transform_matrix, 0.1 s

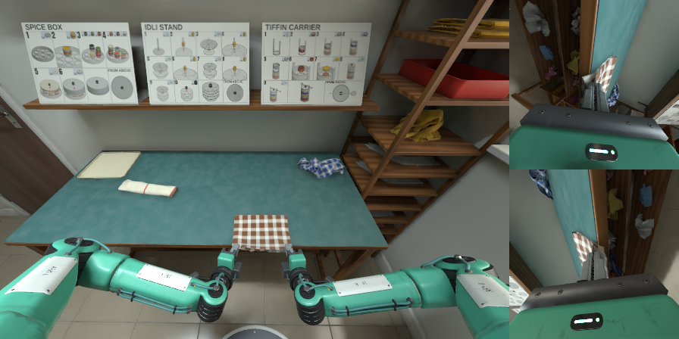R 438 -124 801, 89 9 -45, -45 -4 -89, 3. L 440 68 801, 87 -20 -44, 44 -5 90, 3. Base. Head 0 42. Camera 138 0 1471, 74 0 -67, 0 -100 0
right matrix: 0.100 -0.452 0.886 0.438 -0.995 -0.040 0.092 -0.124 -0.007 -0.891 -0.454 0.801; gripper: 0.003
left matrix: 0.207 0.442 0.873 0.440 0.977 -0.053 -0.205 0.068 -0.045 0.895 -0.443 0.801; gripper: 0.003
base: 0.000 0.000 0.000
head: 0.000 0.733

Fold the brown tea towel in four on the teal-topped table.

right matrix: 0.100 -0.445 0.890 0.438 -0.995 -0.040 0.093 -0.124 -0.006 -0.894 -0.447 0.801; gripper: 0.014
left matrix: 0.207 0.442 0.873 0.440 0.977 -0.053 -0.205 0.068 -0.045 0.896 -0.443 0.801; gripper: 0.014
